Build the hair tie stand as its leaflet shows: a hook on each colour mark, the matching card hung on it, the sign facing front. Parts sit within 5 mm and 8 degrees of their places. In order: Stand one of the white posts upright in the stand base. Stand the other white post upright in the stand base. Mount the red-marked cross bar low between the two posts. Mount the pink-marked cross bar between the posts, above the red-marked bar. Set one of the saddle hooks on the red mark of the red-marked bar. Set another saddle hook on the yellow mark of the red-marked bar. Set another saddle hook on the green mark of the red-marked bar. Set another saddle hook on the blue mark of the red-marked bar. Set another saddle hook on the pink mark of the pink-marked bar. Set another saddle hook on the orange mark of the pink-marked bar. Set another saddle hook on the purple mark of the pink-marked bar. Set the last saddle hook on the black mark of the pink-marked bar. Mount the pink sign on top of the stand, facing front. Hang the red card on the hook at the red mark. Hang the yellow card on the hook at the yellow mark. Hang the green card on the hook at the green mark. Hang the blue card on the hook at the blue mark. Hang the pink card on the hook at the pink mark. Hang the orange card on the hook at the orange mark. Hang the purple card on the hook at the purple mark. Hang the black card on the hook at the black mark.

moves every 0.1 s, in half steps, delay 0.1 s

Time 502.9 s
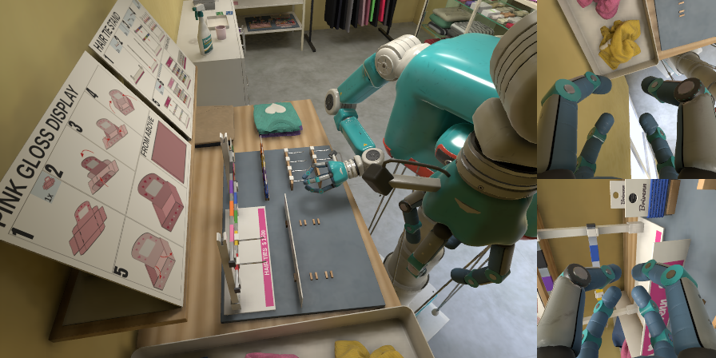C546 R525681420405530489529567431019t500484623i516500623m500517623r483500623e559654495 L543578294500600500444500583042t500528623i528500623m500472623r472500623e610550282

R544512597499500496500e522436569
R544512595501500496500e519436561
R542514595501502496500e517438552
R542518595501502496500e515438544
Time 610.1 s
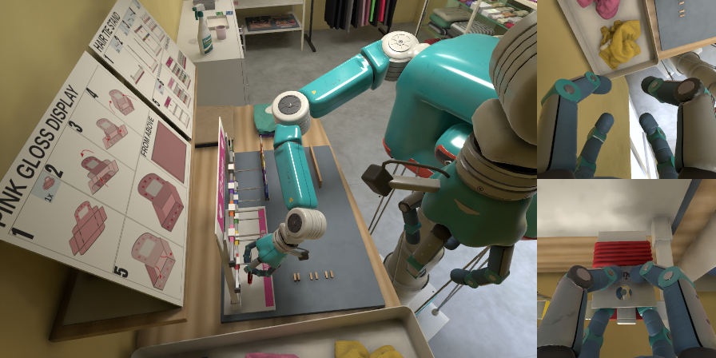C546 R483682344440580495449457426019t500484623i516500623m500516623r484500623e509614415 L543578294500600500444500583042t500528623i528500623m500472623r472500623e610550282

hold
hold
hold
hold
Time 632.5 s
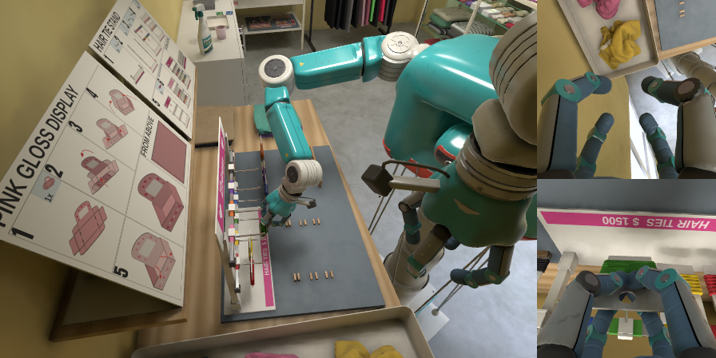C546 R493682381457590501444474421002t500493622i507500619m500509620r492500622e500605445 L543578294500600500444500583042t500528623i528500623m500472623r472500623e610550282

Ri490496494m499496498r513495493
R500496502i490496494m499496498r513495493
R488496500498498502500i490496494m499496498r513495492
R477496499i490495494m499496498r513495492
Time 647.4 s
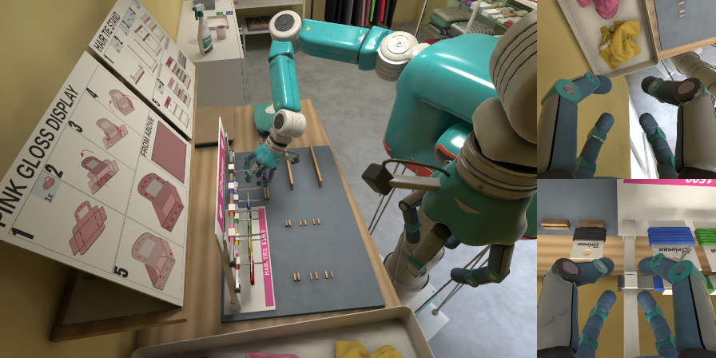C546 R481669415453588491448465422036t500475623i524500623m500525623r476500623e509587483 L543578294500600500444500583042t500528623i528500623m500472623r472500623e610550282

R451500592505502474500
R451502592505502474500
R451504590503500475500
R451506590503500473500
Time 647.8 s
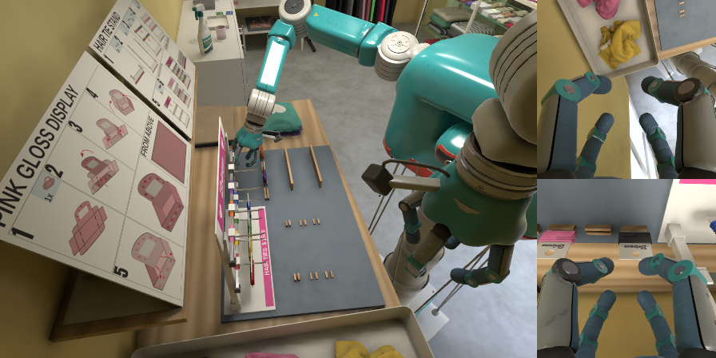C546 R471670435471595495441478422036t500475623i524500623m500525623r476500623e516580492 L543578294500600500444500583042t500528623i528500623m500472623r472500623e610550282

R453510589505502473500
R458516586505502473500
R466532572503500477500
R473544559502500481500
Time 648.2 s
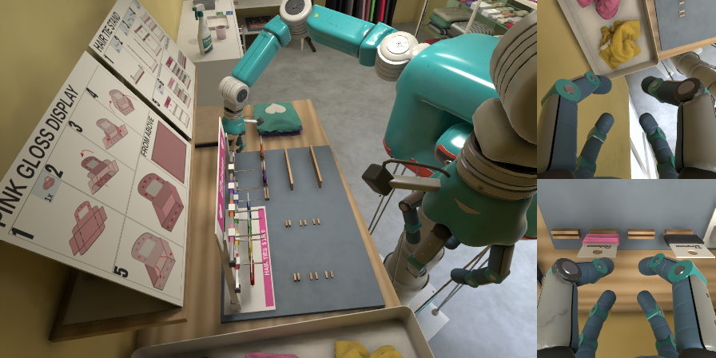C546 R461673454490599498437492423036t500475623i524500623m500525623r476500623e516582492 L543578294500600500444500583042t500528623i528500623m500472623r472500623e610550282

R485546536502500489500
R495536515501500496500
R501518504
R502504500
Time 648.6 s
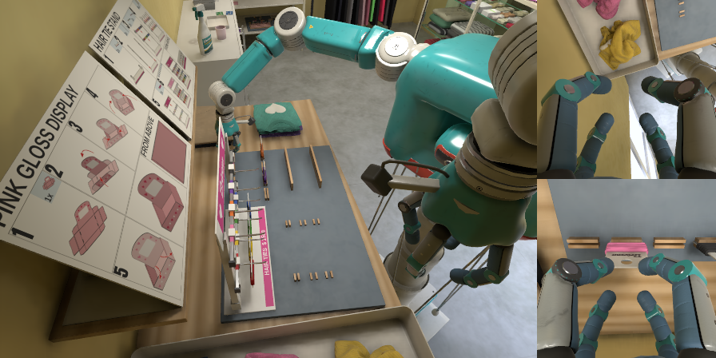C546 R457682463500600499437499422036t500475623i524500623m500525623r476500623e512589489 L543578294500600500444500583042t500528623i528500623m500472623r472500623e610550282

hold
hold
R500512500502500500500t500505500i495500500m500496500r504500500e496504491
R500528500502502500500t500506500i494500500r505500500e489514484
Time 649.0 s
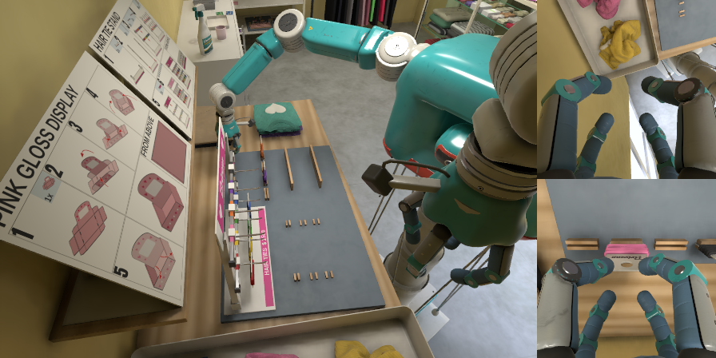C546 R457684463500600499437499423036t500475623i524500623m500525623r476500623e512590488 L543578294500600500444500583042t500528623i528500623m500472623r472500623e610550282

R502542500t500506500i494500500m500495500r505500500
R502548502m500495500r504500500
R502542500t500504499i494500498m500495499r505500498
R502528500t500501500i499500500m500498500r502500500
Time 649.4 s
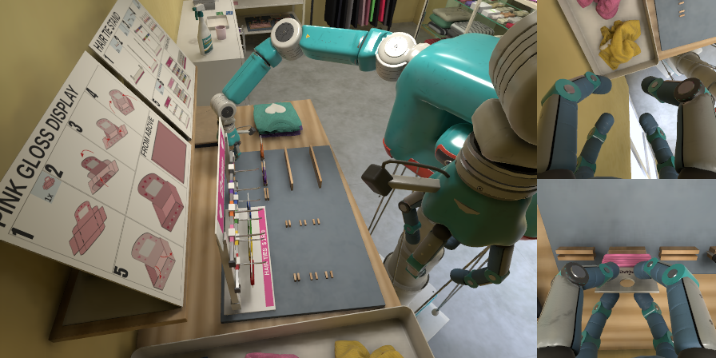C546 R457693463500600500436500423024t500482623i518500623m500519623r481500623e510595485 L543578294500600500444500583042t500528623i528500623m500472623r472500623e610550282

R500514500
hold
R502498502i501500500
hold
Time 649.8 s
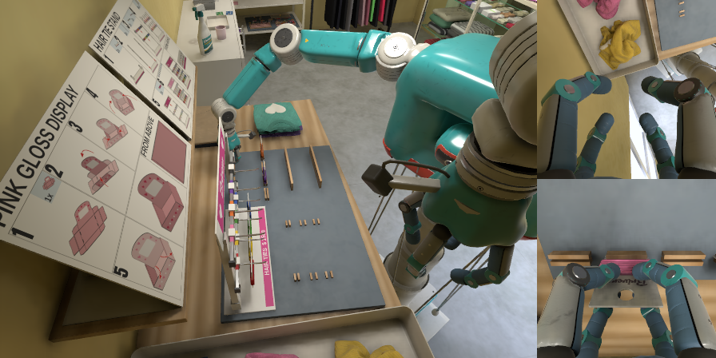C546 R456697462500600500436500423022t500483623i517500623m500518623r482500623e509598483 L543578294500600500444500583042t500528623i528500623m500472623r472500623e610550282

Rt500505500i495500500m500496500r505500500
Rm500495500
Rt500506500i495500500m500495500r506500500
Rt500506500i494500500m500495500r506500500
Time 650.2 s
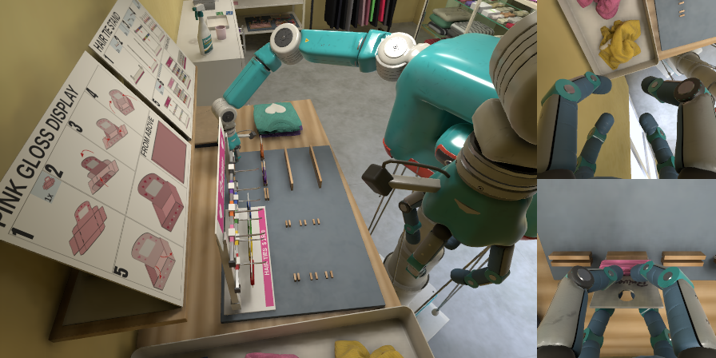C546 R457696462500600500436500423015t500487623i514500624m500515623r486500624e510598484 L543578294500600500444500583042t500528623i528500623m500472623r472500623e610550282

Rt500505500i494500500m500495500r506500500
Rt500506500i494500500m500495500r506500500
Rt500501499i494500499m500495499r502500499
Rt500502499i497500498m500498499r504500498
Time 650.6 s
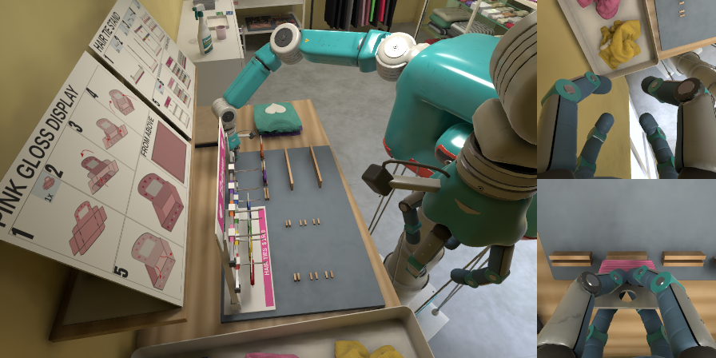C546 R457696462500600500436500423005t500492624i509500624m500510624r490500625e510598484 L543578294500600500444500583042t500528623i528500623m500472623r472500623e610550282

Rt500506496i491500495m500492496r510500495
Rt500511494i486500491m500487492r516500491
Rt500513493i482500489m500484490r519500489
Rt500512493r517500489
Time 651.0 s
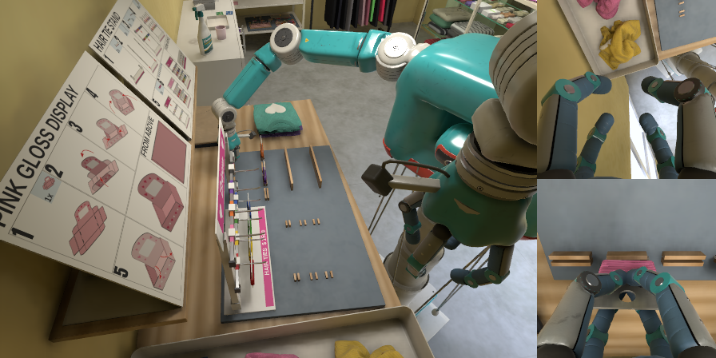C546 R457696462500600500436500423002t500493623i507500623m500508623r492500623e510598484 L543578294500600500444500583042t500528623i528500623m500472623r472500623e610550282

hold
hold
R500486500
R500472500
R502462502
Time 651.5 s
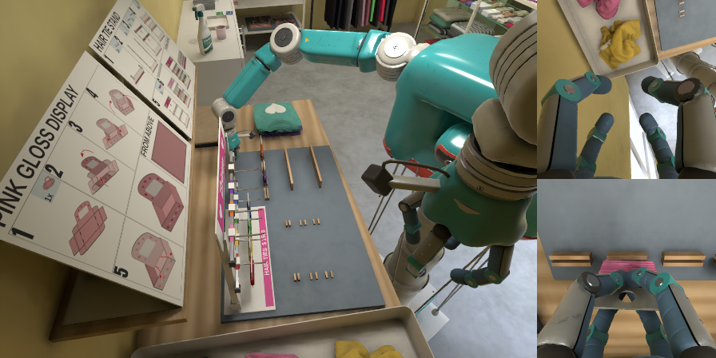C546 R457696462500600500436500423002t500493623i507500623m500508622r493500623e510597484 L543578294500600500444500583042t500528623i528500623m500472623r472500623e610550282

R502460502
R502464500
R500472500
R500484500
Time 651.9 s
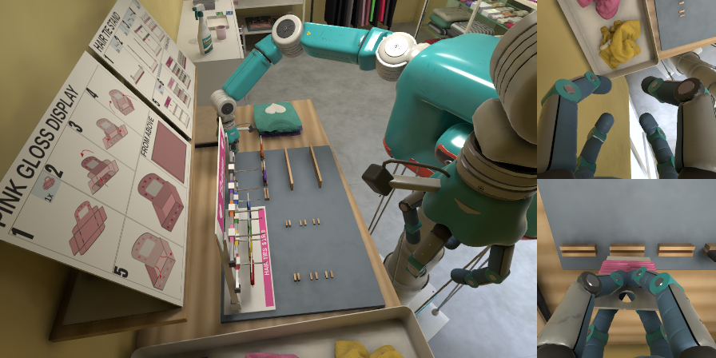C546 R457688462500600500436500423002t500493623i507500623m500508622r493500623e511593486 L543578294500600500444500583042t500528623i528500623m500472623r472500623e610550282

R500492502
hold
hold
R512488489
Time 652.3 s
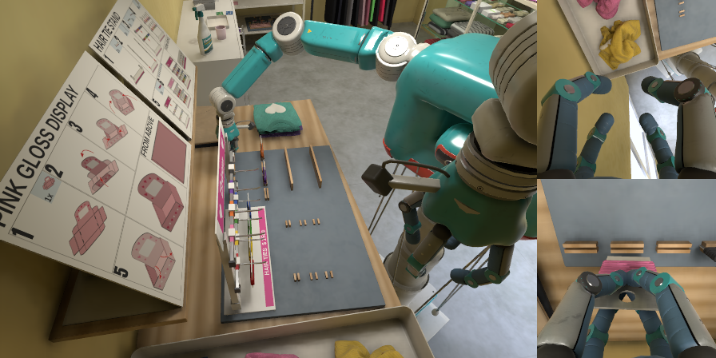C546 R457686462500600500436500423002t500493623i507500623m500508622r493500623e511592487 L543578294500600500444500583042t500528623i528500623m500472623r472500623e610550282

R525476474
R542462457500500502500
R552452446
R559448439501498504500e513458512
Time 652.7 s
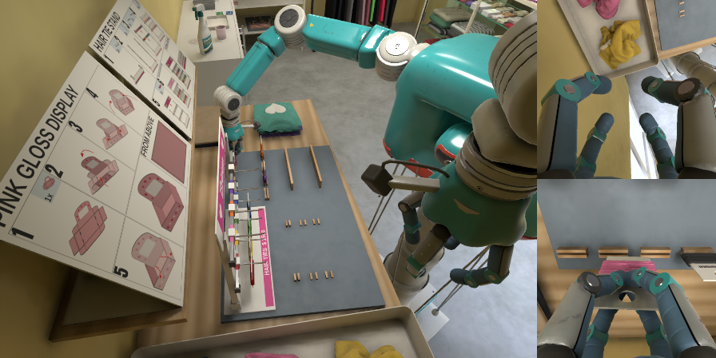C546 R463681455499600500436500423002t500493623i507500623m500508622r493500623e513588489 L543578294500600500444500583042t500528623i528500623m500472623r472500623e610550282

R560446435i484499490m500486492r516499490
R559444431498500502500i484499490r516499490
R557446431499500504500i483499490r516499490
R555446428i483499490r516499490
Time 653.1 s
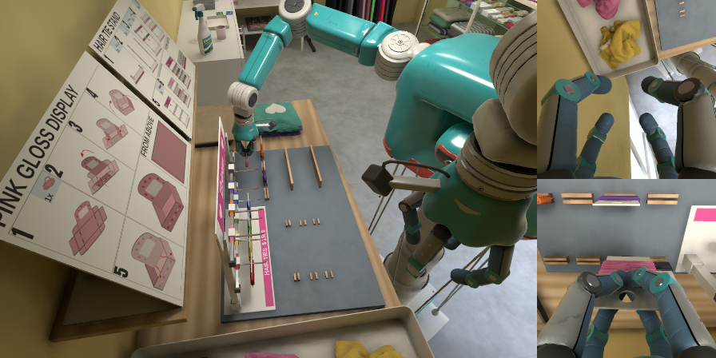C546 R476669441496600500437498423002t500493623i507500623m500508622r493500623e515580491 L543578294500600500444500583042t500528623i528500623m500472623r472500623e610550282

R552446426501500504500i483499490r516499490
R551448422501500504500t500512493i483499490r516499490
R549452421501500504500i483498489r516498490
R544454417499500504500i483498489r516498490e474492452
